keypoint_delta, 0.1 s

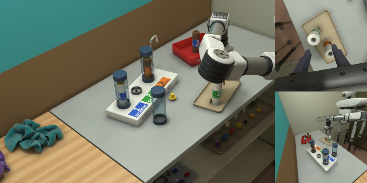R 257 937 1404, -1 100 1, -67 -1 74, 54. Base. Camera 1949, -5 59 81, 100 8 0

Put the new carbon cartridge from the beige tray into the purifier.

R498501476503500502499500499 B500500500
